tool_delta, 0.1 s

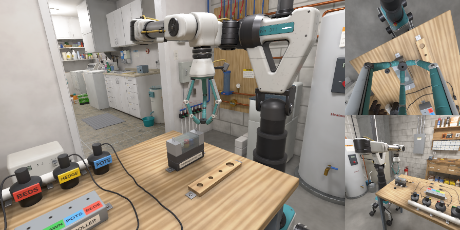R 90 224 621, 0 100 0, -26 0 -96, 22, tips 0 -18 199, 15 9 199, -15 9 199. Base. Camera 365, -2 30 95, 100 7 0

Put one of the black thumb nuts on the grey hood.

R472504492500500467485t500506498i491495497m509495497 B500500500
